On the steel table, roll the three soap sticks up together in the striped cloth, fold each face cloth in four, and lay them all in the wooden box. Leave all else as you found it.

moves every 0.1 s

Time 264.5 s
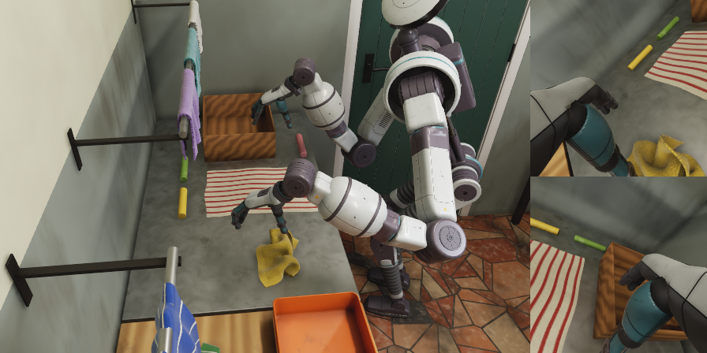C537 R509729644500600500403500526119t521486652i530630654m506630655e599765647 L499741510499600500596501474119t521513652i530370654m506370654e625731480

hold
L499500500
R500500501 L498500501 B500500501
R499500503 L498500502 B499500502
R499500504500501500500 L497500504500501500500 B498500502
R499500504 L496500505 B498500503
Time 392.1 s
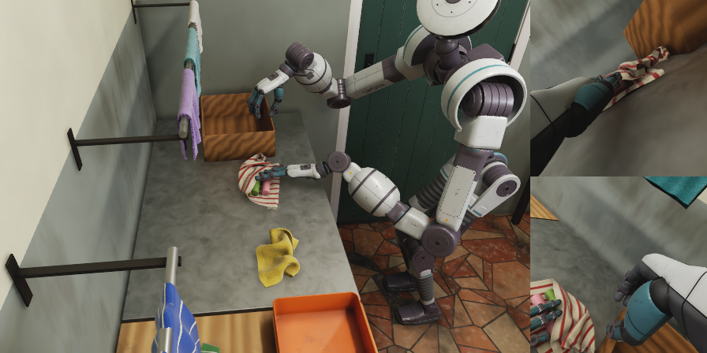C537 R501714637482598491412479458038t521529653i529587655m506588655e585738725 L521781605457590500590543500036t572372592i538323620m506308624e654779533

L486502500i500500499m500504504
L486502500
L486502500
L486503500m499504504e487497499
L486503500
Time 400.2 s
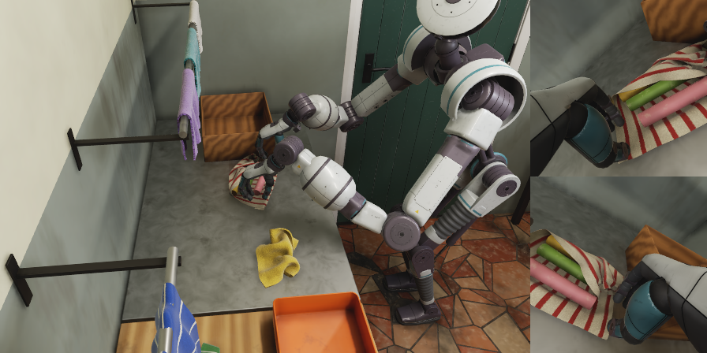C537 R507760631500600500402500522030t521533653i529583654m506583654e596758706 L494761575500600500598500479031t521468653i530417655m506417655e610755516

R500509500 L500504501
R500508500 L500504500
R500507500 L500503500
R500506500 L500503500
R500506500 L500502500
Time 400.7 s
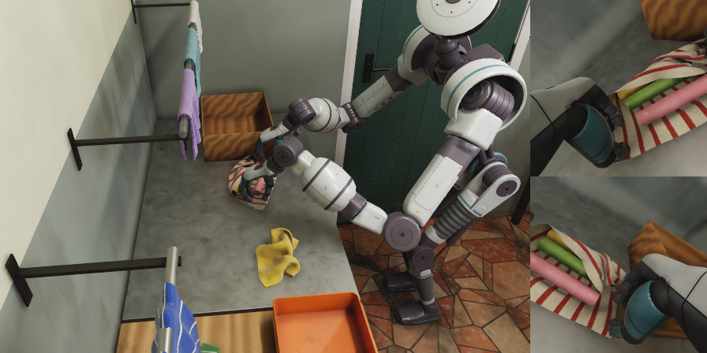C537 R507764631500600500402500522030t521533653i529583654m506583654e598759707 L494763575500600500598500479030t521468653i530417655m506417655e610755516

R500505500 L500502500
hold
R500501500 L500501500
hold
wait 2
R500502500 L500502500
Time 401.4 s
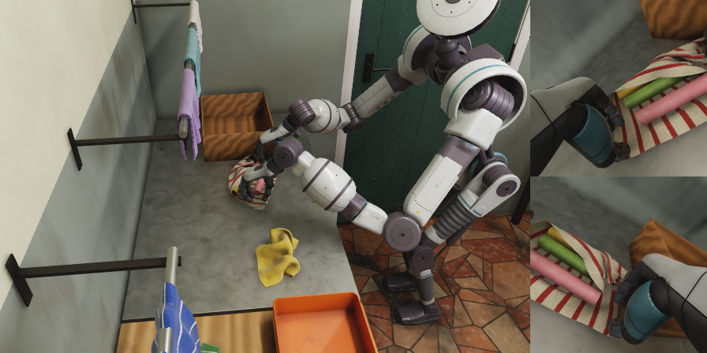C537 R507765631500600500402500522030t521533653i529583654m506583654e599759707 L494764575500600500598500479030t521468653i530417655m506417655e611755516

R500504500 L500504500
R499506499 L500506500
R499507499500500501500 L500507500
R500508499 L500508501500500501500
R501507499 L500507501
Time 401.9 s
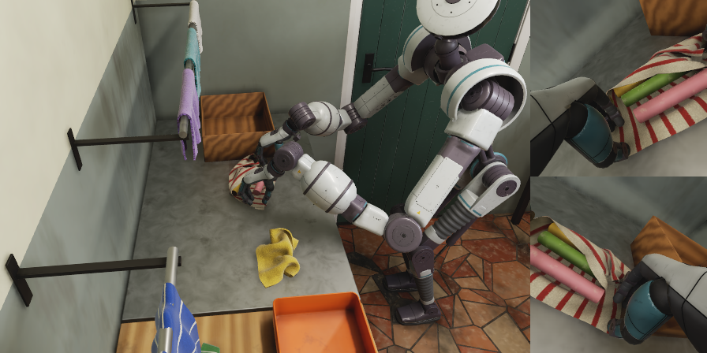C537 R507769631499600500402499522030t521533653i529583654m506583654e600760707 L494767575499600500598501479030t521468653i530417655m506417655e612757516

R500506499 L501505500501500501500
R500505499500500501500 L500504500
L500504500
hold
hold
R499502500t500500501i500499500m500498500 Lt500498500i500502500m500502500
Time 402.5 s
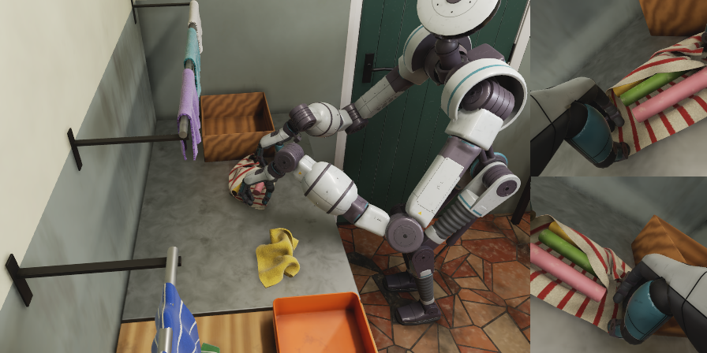C537 R507770630498600500402498522029t521533653i529583654m506583654e601761707 L494768575498600501598502479030t521467653i530417655m506417655e613757516

R498502500t500504500i500496500m500495500 L499503500t500495500i500506500m500505500
R497502500 L498503500m500505500
R497503500t500505500i500496500m500495500 L497504500t500496500i500506500m500505500
R497502500t500504500i500496500m500495500e498497503 L497503501t500496500i500506500m500505500
R497502501t501504500i500496500m500495500e498497503 L497503501t500496500i500506500m500505500
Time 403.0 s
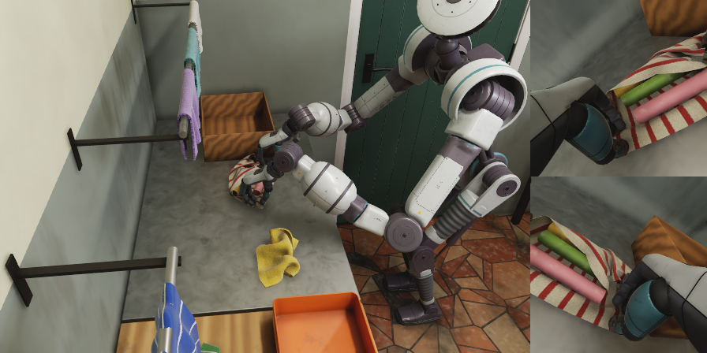C537 R506770630498600500402498522017t521538653i529577654m506575655e600760707 L494768575499600501598502479015t521461653i530426655m506425655e612757517

R496502501t501504500i500496500m500495500 L497504501t500496500i500506500m500505500
R497502501t500504500i500496500m500495500 L497503501t500496500i500507500m500505500
R497502501t500504500i500496500m500495500 Lt500496500i500507499m500505500
Rt500504500i500495500m500495500 L498504500t500496500i500507499m500505500
Rt500504500i500495500m500495500 Lt500496500i500506499m500505500
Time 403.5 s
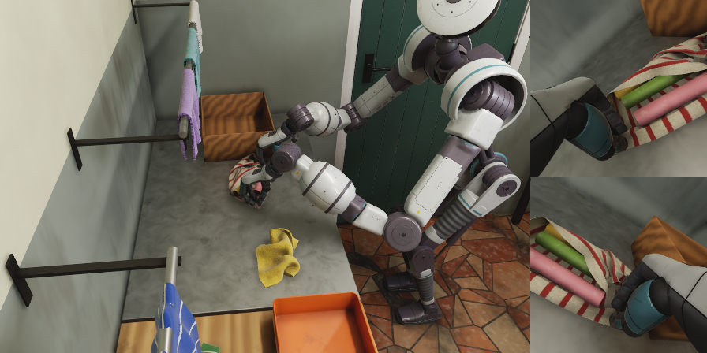C537 R505770631498600500402498522004t521544653i529570655m506567655e600760707 L492768576498600501598502479001t521456653i530435655m506433654e612757517

R499502500t500504500i500495500m500495500 Lt500496500i500505499m500505500
Rt500504500i500495500m500495500 Lt500495500m500505500
Rt500504500i500495500m500495500 Lt500495499m500501499
Rt500505500i500494500 Lt501485496i499510497m500504498
Rt500506500 L499504500t502477492i499516494m501507497
